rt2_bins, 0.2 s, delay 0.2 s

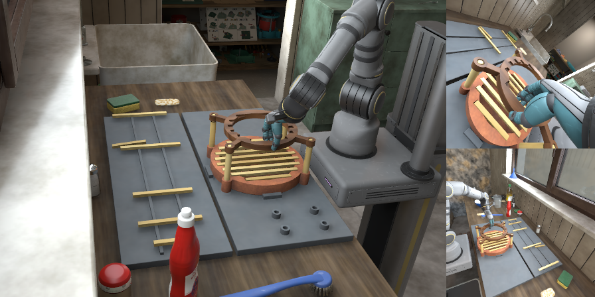R 358 116 149, 0 2 -100, 8 -100 -2, 17, tips 14 26 104, 20 57 105, 6 55 106. Base. Camera 793 1138 779, -25 -82 -51, -97 25 6

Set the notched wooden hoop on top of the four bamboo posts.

0 128 128 127 128 128 128 223 126 116 132 129 135 130 129 136 131 128 128 128
